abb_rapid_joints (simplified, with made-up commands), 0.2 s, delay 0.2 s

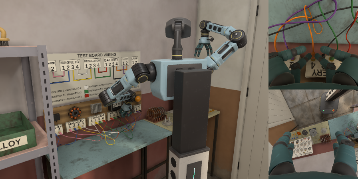R joints 33 140 -4 106 143 -108 -82, 266 -394 624, 0 0 -100, 0 100 0, 112, tips 19 -66 131, 19 66 131, -19 66 131, -19 -66 131. L joints 38 41 -65 102 -149 79 165, 492 193 123, 34 12 -93, -32 95 0, 29, tips 19 23 109, 19 -23 109, -19 -11 133, -19 11 133. Torso joints 852. Base. Camera -946 686 692, 90 -37 -22, -38 -93 -1
T_ROB_R: MoveAbsJ [32.6,140.0,-3.9,105.9,142.8,-107.7,-82.3], v10, fine, tool0;
T_ROB_R: g_MoveTo 111.7;
T_ROB_R: Set_thumb [18.6,-65.8,131.2];
T_ROB_R: Set_index [18.6,65.7,131.2];
T_ROB_R: Set_middle [-18.6,65.7,131.2];
T_ROB_R: Set_ring [-18.6,-65.7,131.2];
T_ROB_L: MoveAbsJ [38.5,41.3,-65.4,101.7,-149.1,79.0,165.1], v10, fine, tool0;
T_ROB_L: g_MoveTo 29.3;
T_ROB_L: Set_thumb [18.6,22.7,109.1];
T_ROB_L: Set_index [18.6,-22.9,109.1];
T_ROB_L: Set_middle [-18.6,-11.1,133.1];
T_ROB_L: Set_ring [-18.6,11.2,132.9];
Set_torso [852.1];
Set_base [0.0,0.0,0.0];

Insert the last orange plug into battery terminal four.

T_ROB_R: MoveAbsJ [32.2,140.0,-3.7,105.8,142.8,-107.6,-82.3], v10, fine, tool0;
T_ROB_L: MoveAbsJ [39.5,40.1,-65.0,97.9,-148.3,77.5,163.0], v80, fine, tool0;
T_ROB_L: g_MoveTo 29.9;
T_ROB_L: Set_thumb [18.6,23.2,109.1];
T_ROB_L: Set_index [18.6,-23.7,108.9];
T_ROB_L: Set_middle [-18.6,6.5,125.2];
T_ROB_L: Set_ring [-18.6,-6.4,124.9];
